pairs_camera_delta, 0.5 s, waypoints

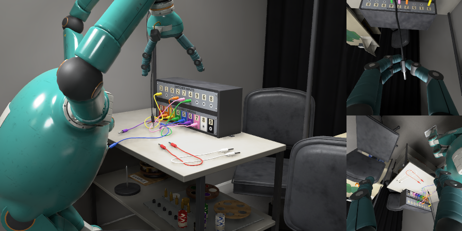R -3 -126 956, 16 84 52, -96 1 28, 126, tips 0 -75 146, 12 74 147, -12 74 147. L -111 -491 1675, 63 49 60, -61 -18 78, 6, tips 0 10 144, 12 -13 146, -12 -13 147. Base. Camera 490, 0 -97 -23

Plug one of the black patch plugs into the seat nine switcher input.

L: position x=+0 y=+0 z=+0 grip=-6 thumb thumb_x=+0 thumb_y=-28 thumb_z=-18 index index_x=+0 index_y=+23 index_z=-11 middle middle_x=+0 middle_y=+25 middle_z=-13 | base forward=+0 left=+0 turn_left=+0.0
